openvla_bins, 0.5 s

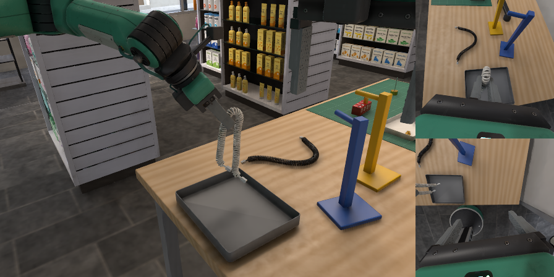R 148 -47 336, 5 88 47, 68 32 -66, 110. L 37 -37 643, 60 62 51, 29 43 -86, 14. Camera 476, -5 -88 -47

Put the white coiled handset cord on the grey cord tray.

128 128 128 128 128 128 255 127 151 143 128 128 128 0
